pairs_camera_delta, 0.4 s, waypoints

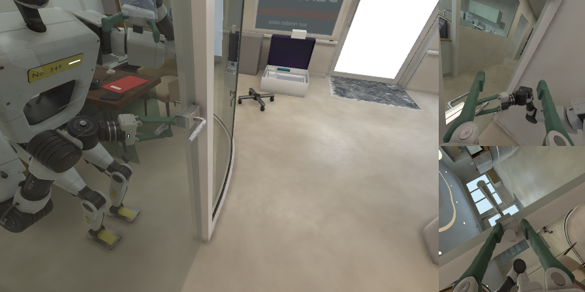R -170 -64 714, 81 -12 58, -39 63 68, 42. L -254 -336 604, 13 71 -69, -96 -9 -27, 124. Camera 1422, 3 -78 -63

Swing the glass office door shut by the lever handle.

R: position x=-46 y=-25 z=+3 rotation rx=+0.2 ry=-7.0 rz=-5.7 grip=+33 | L: position x=-1 y=+0 z=+0
